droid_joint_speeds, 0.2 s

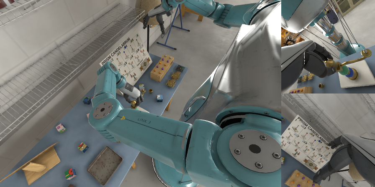R joints 36 52 -24 116 45 -87 34, 479 -316 417, 0 0 -100, 100 0 0, 96, tips 15 -12 123, 21 106 124, 4 106 125. L joints 67 9 -91 57 106 -89 -117, 389 53 232, 0 -1 -100, 95 31 0, 20, tips 14 -28 124, 24 -64 126, 6 -63 125. Torso joints 499. Base. Camera 145 347 875, 31 -46 -83, -85 -52 -3

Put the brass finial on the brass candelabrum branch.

[0.01, -0.01, -0.01, -0.01, 0.00, 0.00, 0.00, 0.00, 0.000, 0.000, 0.000, 0.000, 0.000, 0.000, 0.000, 0.000, 0.000, 0.11, -0.64, -0.30, -0.56, -0.46, -0.75, -1.64, 0.94, 0.000, 0.000, 0.000, 0.000, 0.000, 0.000, 0.000, 0.000, 0.000, 0.000, 0.000, 0.000, 0.00]
